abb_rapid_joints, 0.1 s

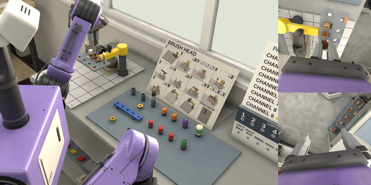R joints 150 52 57 121 -17 -109 93, 380 -189 333, 0 0 -100, 0 100 0, 94. L joints 152 30 -90 81 54 -85 58, 133 740 280, 0 0 -100, -72 -70 0, 18. Torso joints 748. Base. Camera 398 -591 1001, -3 79 -61, 100 3 0
T_ROB_R: MoveAbsJ [150.3,52.1,57.0,120.8,-17.2,-108.6,92.6], vmax, fine, tool0;
T_ROB_R: g_MoveTo 94.0;
T_ROB_L: MoveAbsJ [152.0,30.4,-90.5,81.1,54.5,-84.8,57.8], vmax, fine, tool0;
T_ROB_L: g_MoveTo 18.2;
Set_torso [748.1];
Set_base [0.0,0.0,0.0];

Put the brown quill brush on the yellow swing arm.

T_ROB_L: MoveAbsJ [151.6,30.7,-90.1,81.6,54.4,-83.6,57.2], vmax, fine, tool0;
T_ROB_L: g_MoveTo 0.2;
Set_base [-0.1,0.0,0.0];
